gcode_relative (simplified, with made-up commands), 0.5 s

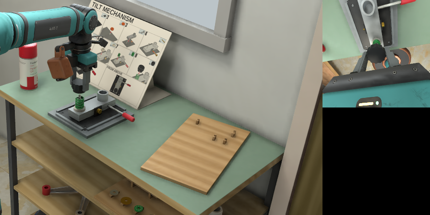R 521 64 142, 0 0 -100, -11 -99 0, 49. Camera -688 -955 962, 75 44 -49, 55 -83 10

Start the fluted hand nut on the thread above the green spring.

G91 G1 X1.3 Y-2.0 Z-13.4 A0.0 B0.0 C0.0 S44.9
